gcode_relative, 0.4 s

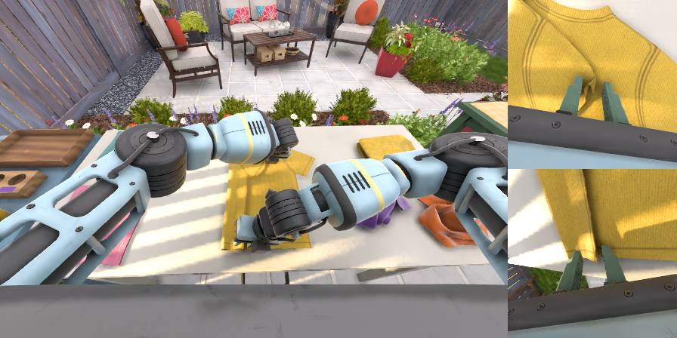R 327 28 811, 0 43 -90, 4 -90 -43, 29. L 639 -50 807, 42 13 -90, 7 -99 -12, 29. Base. Head 0 52. Camera 190 0 1303, 62 0 -78, 0 -100 0

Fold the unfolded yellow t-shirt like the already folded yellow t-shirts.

T1 G91 G1 X2.6 Y-26.1 Z9.5 A-6.7 B-0.1 C0.0 S37.5
T2 G91 G1 X-2.2 Y-15.0 Z12.3 A-8.1 B-0.3 C-3.8 S37.4
